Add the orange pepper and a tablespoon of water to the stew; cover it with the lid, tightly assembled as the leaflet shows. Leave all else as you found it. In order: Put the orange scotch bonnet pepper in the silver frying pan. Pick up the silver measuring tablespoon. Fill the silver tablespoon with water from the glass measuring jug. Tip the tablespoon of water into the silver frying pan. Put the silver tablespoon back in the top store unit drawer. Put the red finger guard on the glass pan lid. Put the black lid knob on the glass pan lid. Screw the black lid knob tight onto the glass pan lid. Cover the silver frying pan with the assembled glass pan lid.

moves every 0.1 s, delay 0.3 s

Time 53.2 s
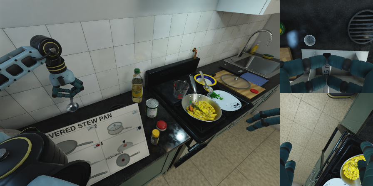C541 R612586298500600500415500553112t519434631i519566631m481566631r481434631e609518223 L428587342499600501580500560001t519509608i519492607m481492607r481509607e390553279 E533541

L572497485499450499500
L572497485500450499500
L570497485500451499500
L561497486500457499500
L549498488500466499500
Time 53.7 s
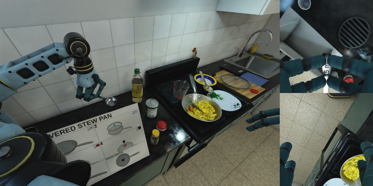C541 R612586298500600500415500553112t519434631i519566631m481566631r481434631e609518222 L454586338499600500528500596001t519509608i519492607m481492607r481508607e395552292 E533541

L532499491500478499500
R499499498
hold
hold
L500499499499500499500
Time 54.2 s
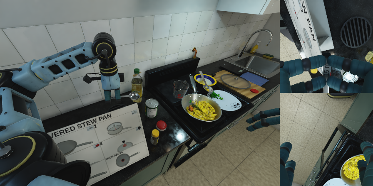C541 R612586298500600500415500553112t519434631i519566631m481566631r481434631e609518222 L475585334499600500477499597001t519509608i519492607m481492607r481508607e407553309 E533541

hold
hold
hold
B501499501
B505495504
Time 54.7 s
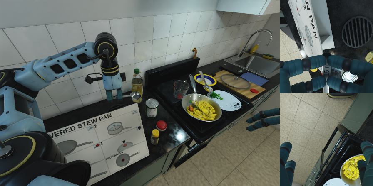C541 R612586298500600500415500553112t519434631i519566631m481566631r481434631e609518222 L476585334500600499476500597001t519509608i519492607m481492607r481508607e407554310 E533541

B511489508
B517482513
B522476517
B527471521
L502499498501500500500 B532467525
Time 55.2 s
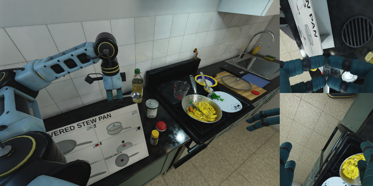C541 R613585298501600500415500553112t519434631i519566631m481566631r481434631e610518222 L476585334500600500476501597001t519509608i519492607m481492607r481508607e409554311 E533541

B537463528
B540459531
B543455533
B546453536
B549451537
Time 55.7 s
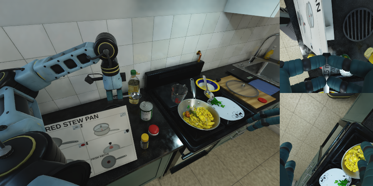C541 R612586298500600500415500553112t519434631i519566631m481566631r481434631e606518221 L476585334500600500476500597001t519509608i519492607m481492607r481508607e406554311 E533541

B550450538
B551449538
B551449538
B550450538
B548452537
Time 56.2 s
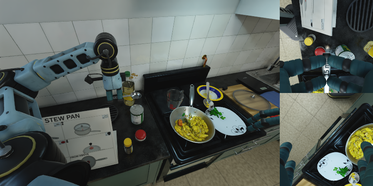C541 R612586298500600500415500553112t519434631i519566631m481566631r481434631e605518220 L476585334500600500476500597001t519509608i519492607m481492607r481508607e405554311 E533541

B545454535
B543456533
B539459530
B535464527
B531468524
